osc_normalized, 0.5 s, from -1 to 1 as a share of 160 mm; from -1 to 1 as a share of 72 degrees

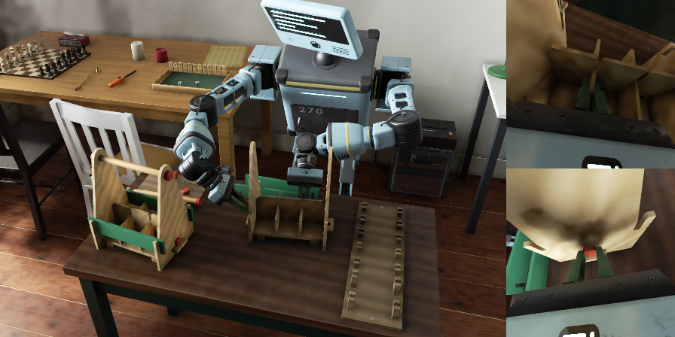R 661 -160 73, -9 74 -67, 99 11 -1, 21. L 617 14 70, 79 8 -60, 11 -99 1, 6. Base. Camera 1784 204 1010, -79 -24 -56, -27 96 -2

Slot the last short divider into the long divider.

[-0.011, 0.041, -0.036, 0.007, 0.000, -0.001, 1.00, 0.000, 0.000, 0.000, 0.000, 0.000, 0.000, 1.00, 0.000, 0.000, 0.000]
